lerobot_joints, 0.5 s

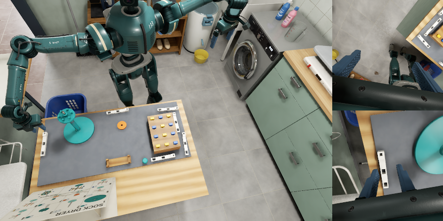R joints 66 113 -97 79 -73 64 159, 154 -702 119, -1 2 -100, 30 95 1, 38. L joints 139 53 -110 92 120 -109 39, 414 301 463, 0 0 -100, 0 -100 0, 110. Torso joints 480. Base. Camera 837 -418 1070, -35 34 -87, 59 80 7
{"right_j1.pos": 65.6, "right_j2.pos": 113.0, "right_j3.pos": -96.8, "right_j4.pos": 79.1, "right_j5.pos": -73.1, "right_j6.pos": 64.5, "right_j7.pos": 159.1, "right_grip.pos": 34, "left_j1.pos": 139.0, "left_j2.pos": 53.2, "left_j3.pos": -109.7, "left_j4.pos": 92.5, "left_j5.pos": 119.7, "left_j6.pos": -109.2, "left_j7.pos": 39.3, "left_grip.pos": 100, "t1.pos": 480.5, "forward.pos": 0.0, "left.pos": 0.0, "turn_left.pos": 0.0}

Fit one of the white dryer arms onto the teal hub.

{"right_j1.pos": 65.8, "right_j2.pos": 107.3, "right_j3.pos": -107.2, "right_j4.pos": 71.5, "right_j5.pos": -66.7, "right_j6.pos": 54.8, "right_j7.pos": 159.7, "right_grip.pos": 34, "left_j1.pos": 139.0, "left_j2.pos": 53.2, "left_j3.pos": -109.7, "left_j4.pos": 92.5, "left_j5.pos": 119.7, "left_j6.pos": -109.2, "left_j7.pos": 39.3, "left_grip.pos": 100, "t1.pos": 480.5, "forward.pos": 0.2, "left.pos": -0.1, "turn_left.pos": 0.0}
